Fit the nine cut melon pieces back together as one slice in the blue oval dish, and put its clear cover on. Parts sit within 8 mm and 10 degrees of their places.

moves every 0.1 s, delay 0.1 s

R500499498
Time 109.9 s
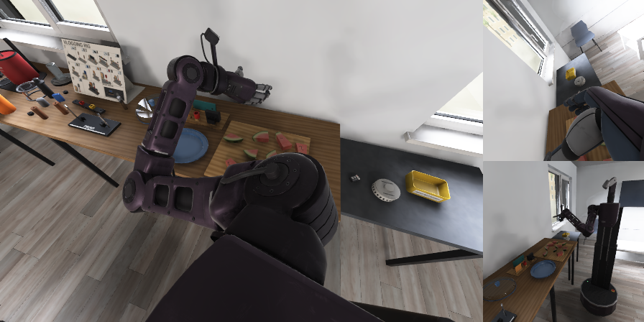C555 R509568367539530587581533452081t513490603i518589604m503590605r489590602l476588586e450587291 E438555

B503500497
B509499491
B519498482
B529497473
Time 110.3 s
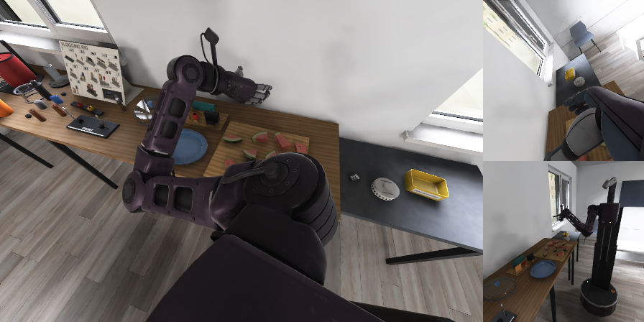C555 R509567367539530587581533452081t513490603i518589604m503590605r489590602l476588586e450587291 E438555

B537497464
B545495456
R498500500 B551494450
B557493444
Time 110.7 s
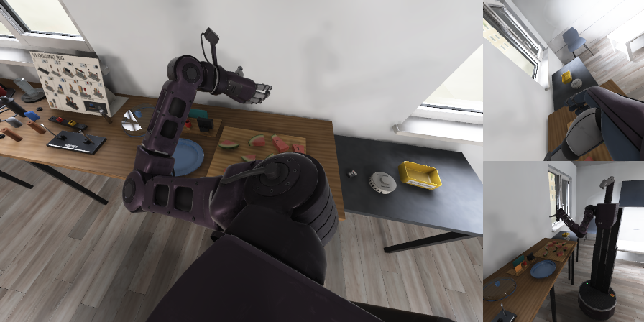C555 R509567367539530587581533452081t513490603i518589604m503590605r489590602l476588586e452587289 E438555

B561493441
B564492438
B565492437
B564491437
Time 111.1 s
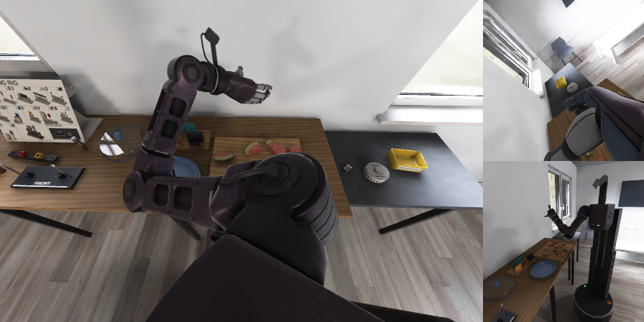C555 R509568367539530587581533452081t513490603i518589604m503590605r489590602l476588586e452587288 E438555

B561492441
B558493443
B553494448
B547494454
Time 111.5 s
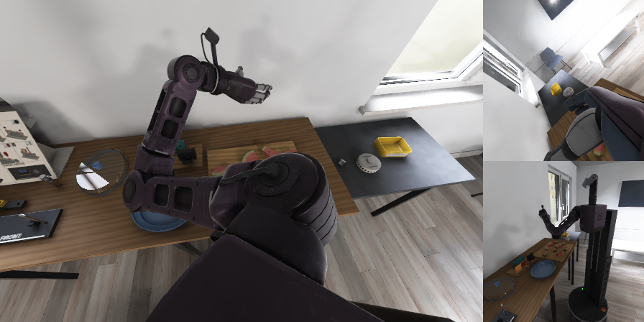C555 R509568367539531587581533452081t513490603i518589604m503590605r489590602l476588586e452587288 E438555

B539495462
B532497469
B522498478
B513499487
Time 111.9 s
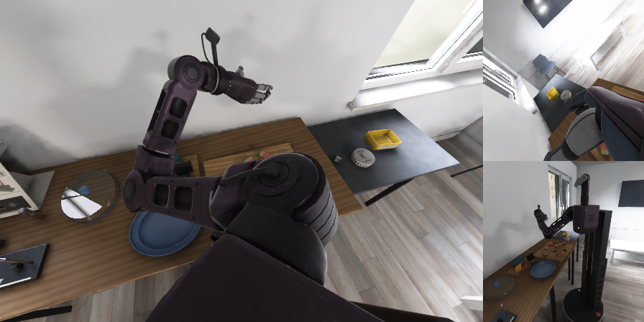C555 R510568367539531587581533452081t513490603i518589604m503590605r489590602l476588586e452587289 E438555

hold
hold
hold
hold
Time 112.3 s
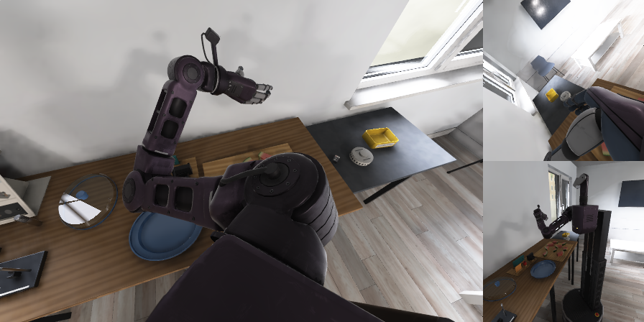C555 R509568367539531587581533452081t513490603i518589604m503590605r489590602l476588586e450587291 E438555

hold
hold
hold
hold
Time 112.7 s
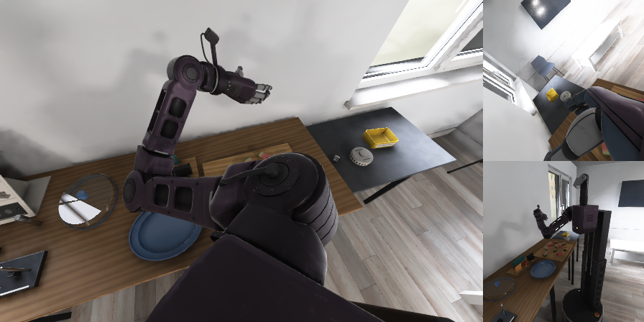C555 R509568367539531587581533452081t513490603i518589604m503590605r489590602l476588586e451587291 E438555

hold
E514499
E541498
E576496
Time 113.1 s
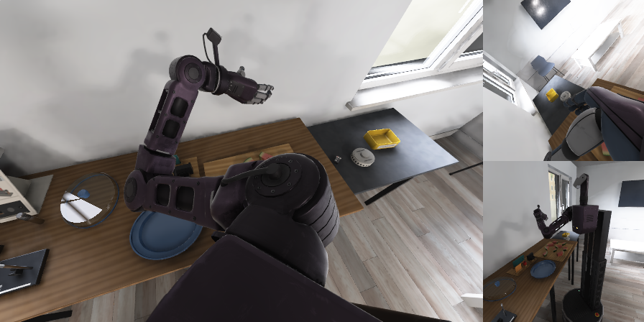C555 R512568367541531586580533450081t513490603i518589604m503590605r489590602l476588586e452587292 E439555

E606495
E622494
E622494
E603495
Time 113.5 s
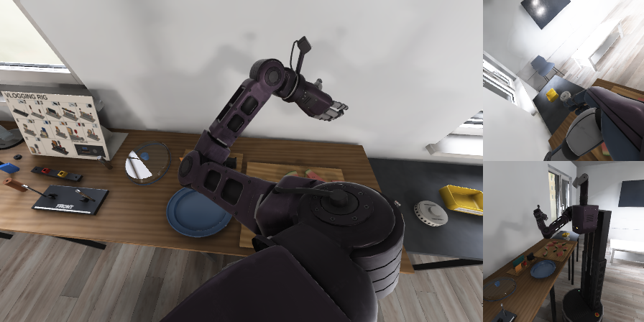C554 R568568349573531561552533421081t513490603i518589604m503590605r489590602l476588586e481588307 E464554

E570496
hold
hold
hold
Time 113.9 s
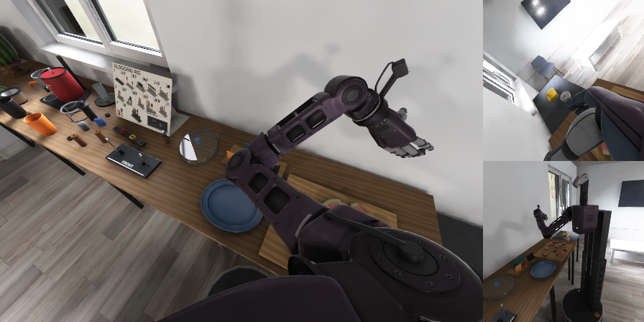C553 R599568324588531536526533409081t513490603i518589604m503590605r489590602l476588586e504588309 E481553

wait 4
Rm500498500
Ri498500500m500483498r500489501l500497502
Ri496500500m500460486r500467495l501480506
Ri496500500m501453466r501449473l505453495
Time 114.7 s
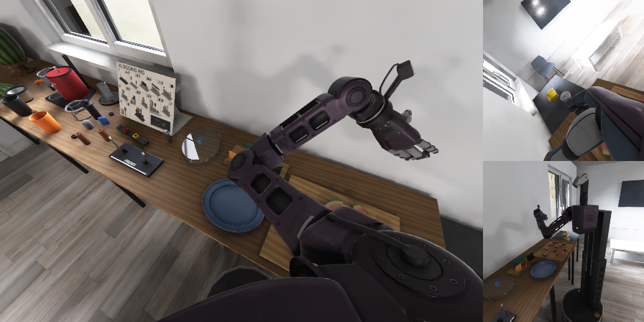C553 R600568323588531535525533409081t513490603i517589604m503584605r489587603l476587586e505588309 E482553

Ri497500500m502467462r502457459l506449471
Rm502487472r502479460l504468461
Rm501497488r501495481l501491472
Rl500501487
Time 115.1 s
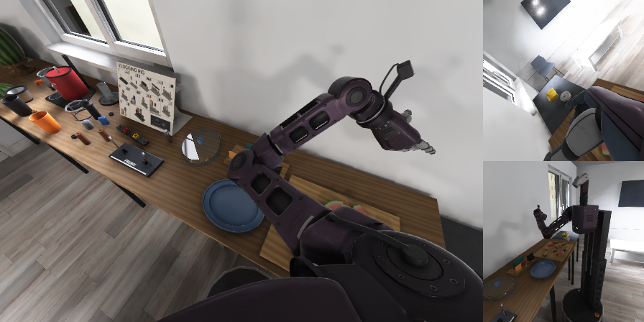C553 R600568323588531535525533409061t513490603i513589604m505537566r491534564l482532564e505588309 E482553

Rt500502501i500498501r500500497l500501495
R498505499503504501500t500512501i500489501e505504500
R498513499507510503500e511509500
R497521500511517505500t500504501i500496501e511504503
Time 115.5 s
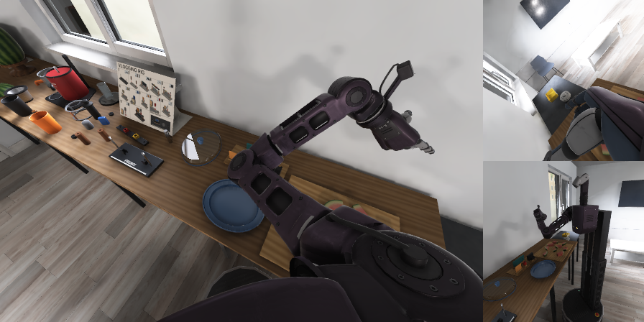C553 R600569323589531534523534409055t513493604i513585605m505536563r492533556l482533550e506588309 E482553

R497528501515521507500t500517500i500484501m500500498r500501498l501500499e501488508
R496532501517524508500t500502500i500496500m500500499r500501500e494473513
R495532500517525508500t501519499i501481499m500500498r500500499l500500499e494466515
R495532500517526508500t500494499i500507499m499500500e499464516
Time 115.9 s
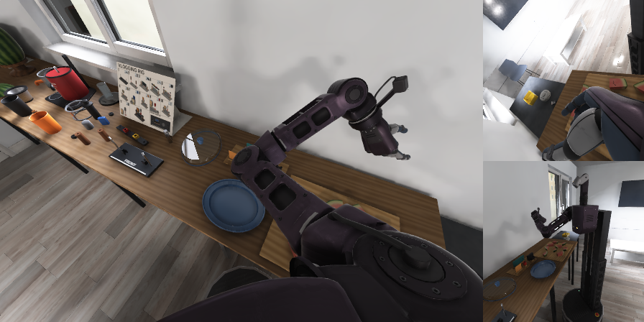C553 R599580323593534515495552415033t513508606i513570607m505537562r492534555l482533550e507585311 E482553

R496532500518526508500m500500501r500500501l500500501e505466516
R497532500518525508500r500500501e509468515
R498531500518525508500e514467515
R498531499518525508500e518464515
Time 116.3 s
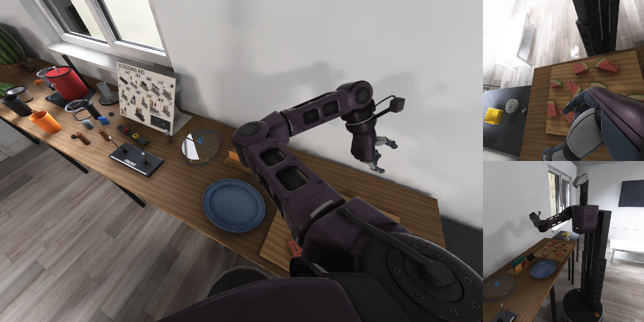C553 R598594323590543491461568438040t513503605i513576606m505536562r492534555l482533550e508572318 E482553

R497531499518525508500e522465514
R497531499518525508500e524465512
R498531499517525508500e527465510
R498526499515521507500e528472508
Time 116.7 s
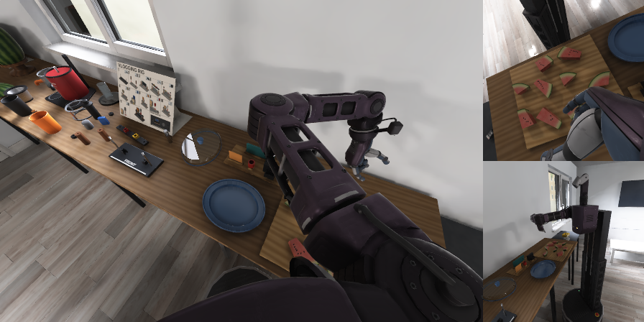C553 R597608322577557473437573475042t513502605i513577606m505537562r492534556l482533550e516557323 E482553

R498521499512517505500e525478505
R498512499508510503500e515485502
hold
hold
